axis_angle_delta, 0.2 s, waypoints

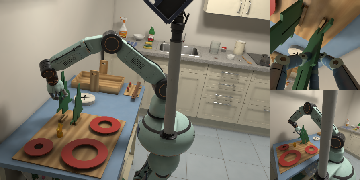R 571 62 174, 0 -49 -87, 100 -1 0, 0, tips 0 -15 144, 4 1 146, -5 1 146. Base. Camera -31 1292 869, 12 -90 -42, -98 -18 10

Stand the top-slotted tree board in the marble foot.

position: -0.2 -3.7 3.0; rotation: -0.39 0.43 0.82 1.2; gripper: 4.3; thumb: 0.0 2.7 -1.8; index: -3.8 -2.0 -4.2; middle: 3.7 -1.9 -3.9
base: 0.0 0.0 0.0
